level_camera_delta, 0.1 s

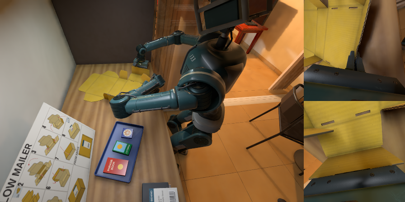R -45 725 954, 0 100 0, -96 0 27, 0. L -12 704 696, -40 86 33, 84 48 -23, 3. Base. Camera 743, 4 74 67, 100 -6 0

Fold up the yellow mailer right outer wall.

R496478490494500502501 L500513499498500496501 B500500500
